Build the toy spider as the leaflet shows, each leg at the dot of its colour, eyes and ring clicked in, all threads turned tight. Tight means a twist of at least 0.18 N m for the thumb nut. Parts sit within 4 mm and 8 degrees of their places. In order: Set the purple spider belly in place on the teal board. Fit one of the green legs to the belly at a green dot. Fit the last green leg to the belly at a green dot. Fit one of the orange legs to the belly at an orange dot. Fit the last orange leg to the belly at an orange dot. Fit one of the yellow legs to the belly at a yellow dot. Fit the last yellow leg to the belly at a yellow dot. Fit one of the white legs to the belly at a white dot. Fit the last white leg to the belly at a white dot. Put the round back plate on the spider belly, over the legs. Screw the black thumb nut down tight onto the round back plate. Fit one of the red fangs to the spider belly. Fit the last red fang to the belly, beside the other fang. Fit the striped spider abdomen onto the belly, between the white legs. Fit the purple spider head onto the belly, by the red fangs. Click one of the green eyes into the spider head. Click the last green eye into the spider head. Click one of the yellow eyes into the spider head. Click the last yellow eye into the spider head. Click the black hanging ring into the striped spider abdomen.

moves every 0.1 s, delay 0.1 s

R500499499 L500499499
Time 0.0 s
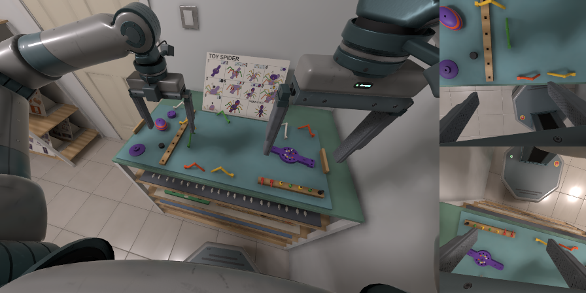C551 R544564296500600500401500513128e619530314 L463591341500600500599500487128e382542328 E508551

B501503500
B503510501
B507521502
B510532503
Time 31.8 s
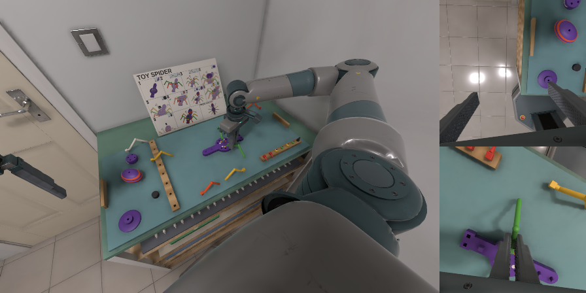C549 R517637365500600501433501425008e601556362 L395591277500600500578500563128e348542208 E461549

R500506499
R500505499
R500503499
hold
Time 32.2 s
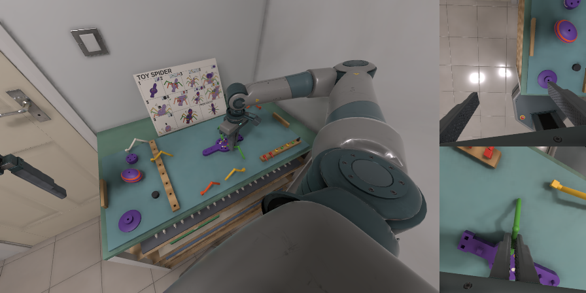C549 R517639365500600502433501425008e601557363 L395591277500600500578500563128e348542208 E461549

hold
R500500499500500500510
R500500499500500500508
hold
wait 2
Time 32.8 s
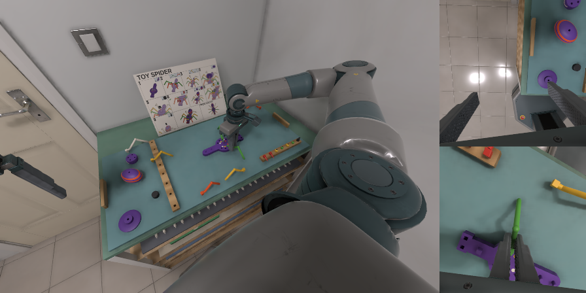C549 R517639365500600502433501425010e601557363 L395591277500600500578500563128e348542209 E461549

hold
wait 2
R501488499
R501477499
R501464500500501500500
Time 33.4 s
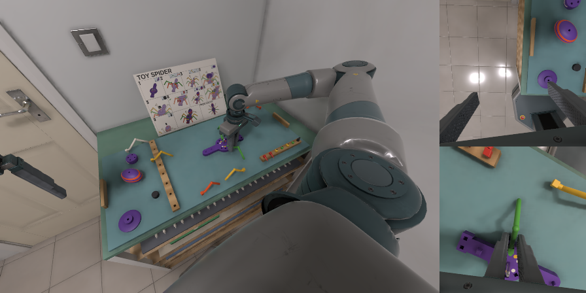C549 R517639365500600501434501425016e601557363 L395591277500600500578500563128e348542208 E461549

R502459503500503500500
R506466512500512500500
R512477523500522500511
R520489538499537500500e511495494
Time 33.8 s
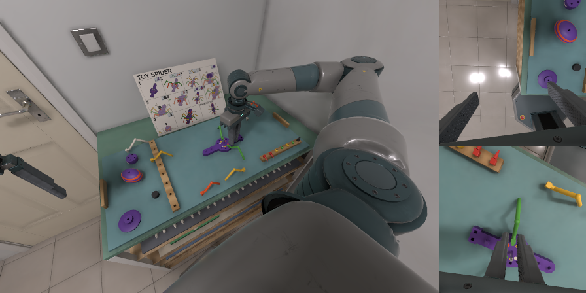C549 R518627367500600502430501428016e603554362 L395591277500600500578500563128e348542209 E461549

R526495551499548500500e512497493
R531498560499556500500e510498494
R533499563500559500500e507500495
R534499564500560500500e503500498
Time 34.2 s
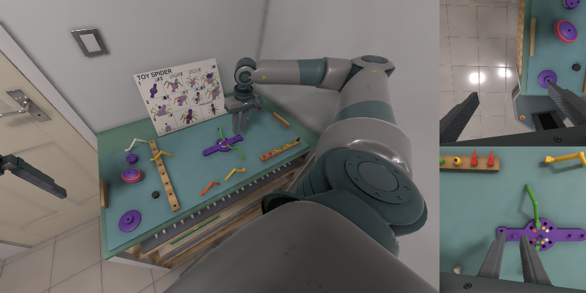C549 R525625382500600500405500470027e607553359 L395592277500600500578500563128e348542208 E461549

R534499564500561500500e499500501
R534499564500561500500e495500504
R533499564500561500500e491501506
R533499565501561500500e486501509
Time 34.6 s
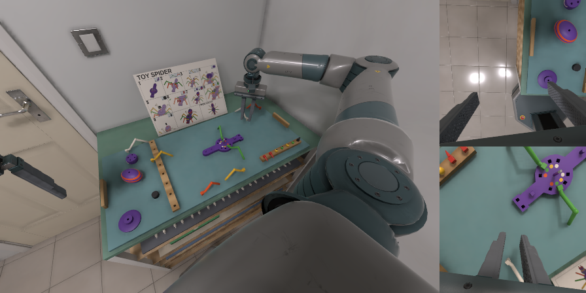C549 R536625404500600498408501538027e608552358 L395591277500600500578500563128e348542208 E461549

R533498565501561500500e482501512
R532498565501560500500e477500514
R532498564501559500500e474500516
R529499559502555500500e471500517
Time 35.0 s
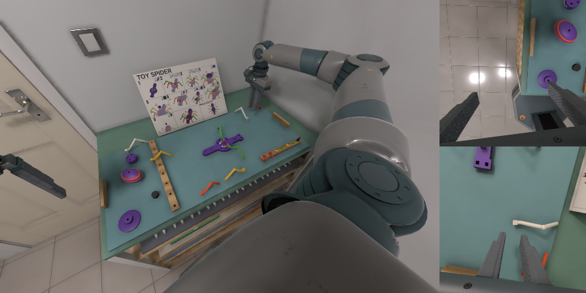C549 R547624426498600497455501589027e603552361 L395591277500600500578500563128e348542208 E461549

R526499552502548499500e469500517
R519501539502537499500
R513502527502526499500
R507505515502515499500
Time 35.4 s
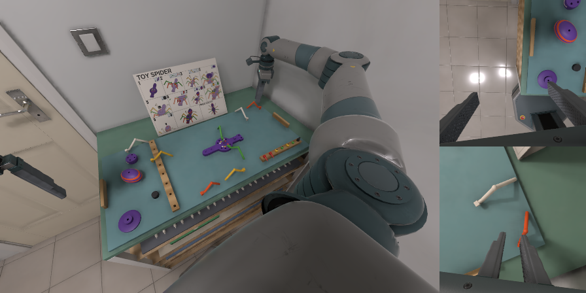C549 R556625444497600499511501599027e593552366 L395591277500600500578500563128e348542208 E461549

R503505506
R501504501
hold
hold
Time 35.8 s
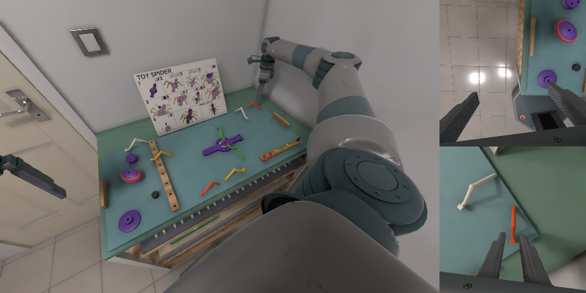C549 R558627448497600500524500597027e591553368 L395591277500600500578500563128e348542208 E461549

R500498499500500500500
hold
hold
hold
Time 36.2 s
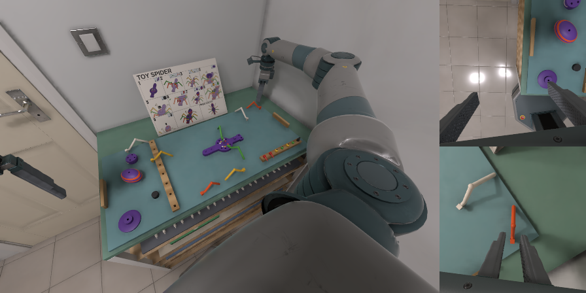C549 R558627448498600500524500597027e590553368 L395591277500600500577500563128e348542208 E461549

R499507498500495500500
R498517498500491500500
R498525498500491500500
R499526499500493500500
R500523499
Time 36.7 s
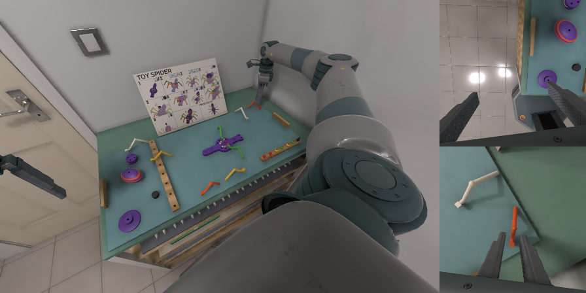C549 R558632448498600500517500599027e590555368 L395591277500600500578500563128e348542208 E461549

R500519498
R500513499
R500508498
hold
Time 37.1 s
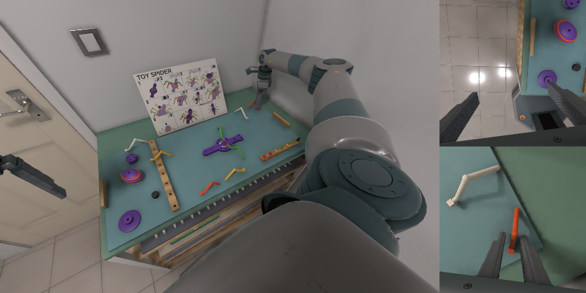C549 R558639448498600500514500599027e589558368 L395591277500600500578500563128e348542208 E461549

hold
hold
R500498499501500500473
hold
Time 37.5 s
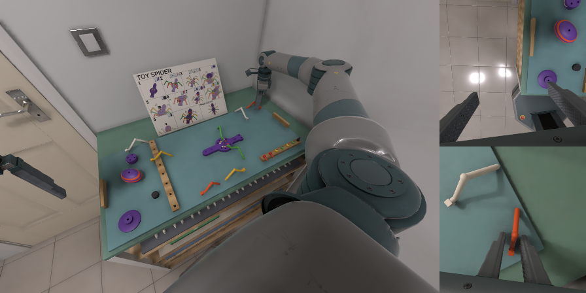C549 R558640448497600500514500599027e588559368 L395591277500600500578500563128e348542208 E461549

hold
hold
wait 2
R500488498
R499475498
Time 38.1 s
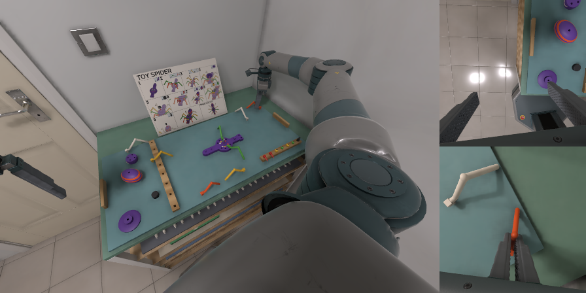C549 R558640448497600501514500599008e589558368 L395591277500600500578500563128e348542208 E461549

R497459495500503500500
R493450489499508500500
R484455476499519500500
R474466464499529500500
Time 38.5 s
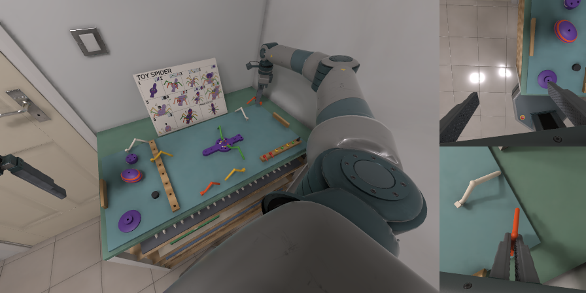C550 R557630447497600501517500599008e591555367 L395591277500600500578500563128e348542208 E461549

R467481453500537499500
R463491448499542500500e517495491 Le500501501
R461497445499544500500e512495493
R459499443498546500500e507497496
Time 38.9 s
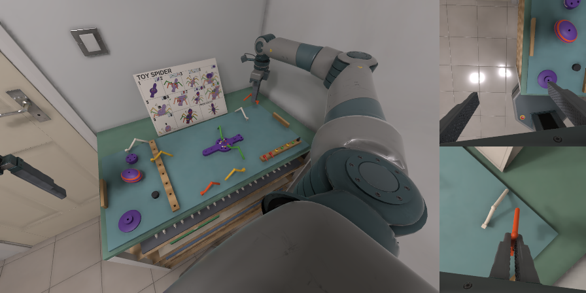C549 R547621434499600502552499585008e599552364 L395591277500600500578500563128e348542208 E461549

R458499442499547500500
R458499441498548500500
R457499440498549501500
R457500439498549501500
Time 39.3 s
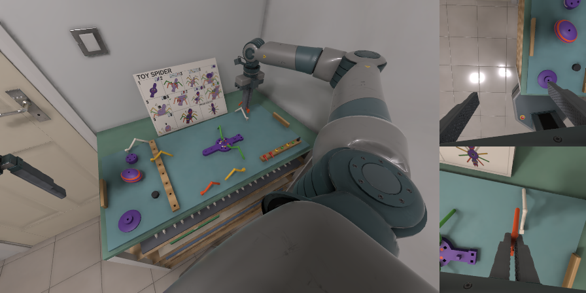C549 R534621416500600502589499546008e601551362 L395591277500600500578500563128e348542208 E461549

R458502440499548501500
R460507444499545500500
R465515451498539500500e482503509
R473528463498530500500e484505510
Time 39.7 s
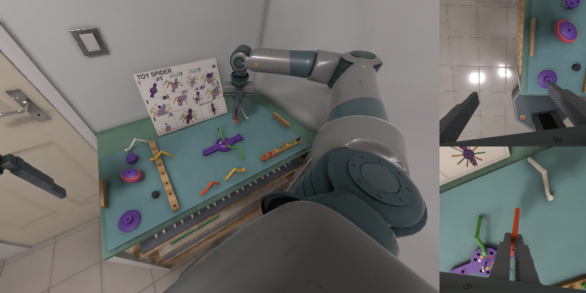C549 R520622396500600502600500493008e599551364 L395591277500600500578500563128e348542208 E461549

R482535474498520501500
R490533485499511501500
R496523492
R499512497
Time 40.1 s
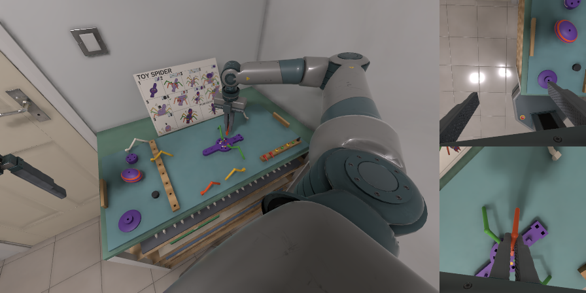C549 R513632387500600500594500465008e595553366 L395591277500600500578500563128e348542208 E461549

hold
hold
hold
hold
R500500499
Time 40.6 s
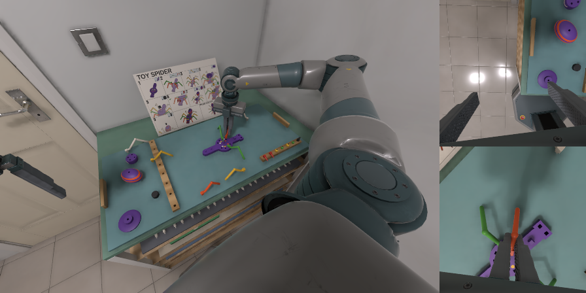C549 R512635386500600500593500464008e594555366 L395591277500600500578500563128e348542208 E461549

R500502499501499501500
R500505499
R500506499
R500506499
R500506499
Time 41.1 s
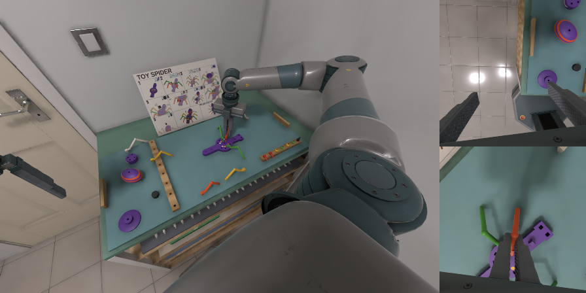C549 R512636386499600500594501465008e595555366 L395591277500600500578500563128e348542208 E461549

R500506499
R500504499
R500502499
hold
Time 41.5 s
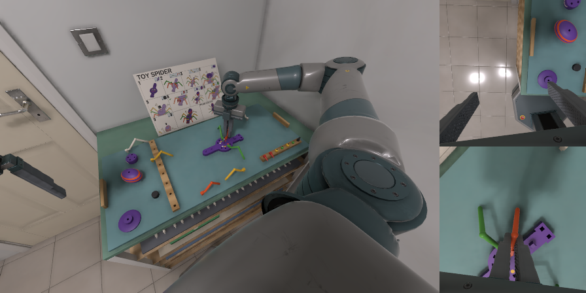C549 R512639386499600500594501465008e595556366 L395591277500600500578500563128e348542208 E461549

hold
hold
R500499499500500500510
R500499499500500500508
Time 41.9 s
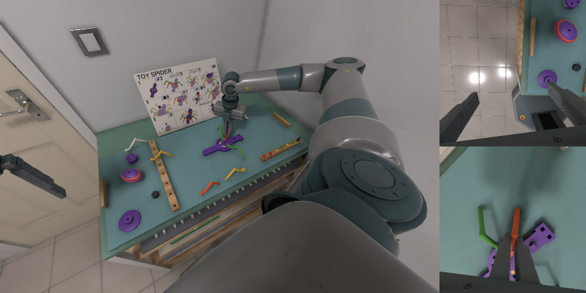C549 R512639386499600500594501465009e595556366 L395591277500600500578500563128e348542208 E461549

hold
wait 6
R500482499
R500465499
R500451499
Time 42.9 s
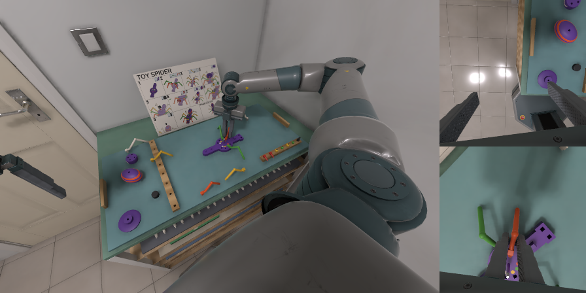C549 R512638386499600500594501465016e595556366 L395591277500600500578500563128e348542208 E461549

R501450499
R501464498
R500480498
R500493499
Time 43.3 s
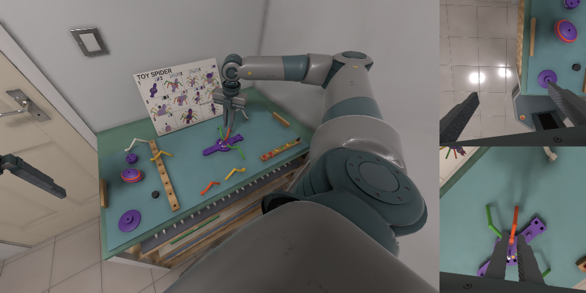C549 R512623386499600501594502465016e596552365 L395591277500600500578500563128e348542208 E461549

hold
hold
hold
B500503495
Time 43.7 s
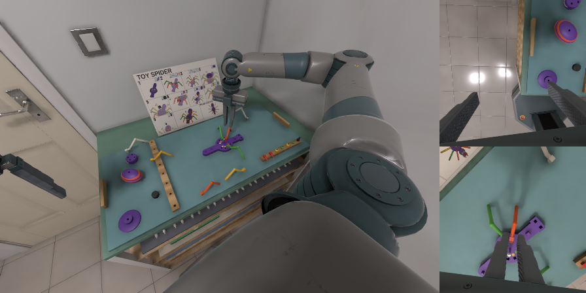C549 R512622386499600500594501465016e596551365 L395591277500600500577500563128e348542208 E461549

B501509481
B502518463
B503526450
B503528445
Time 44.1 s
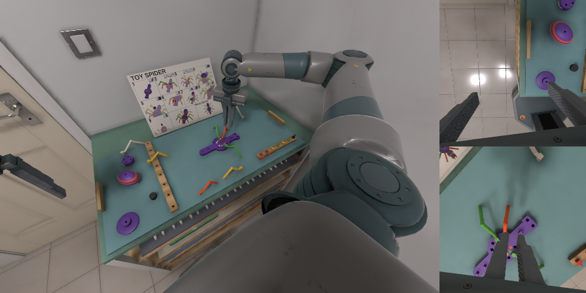C550 R512622386499600500594501465016e595551365 L394591277500600500578500563128e347542208 E461549

B503526449
B502519461
B501510480
hold
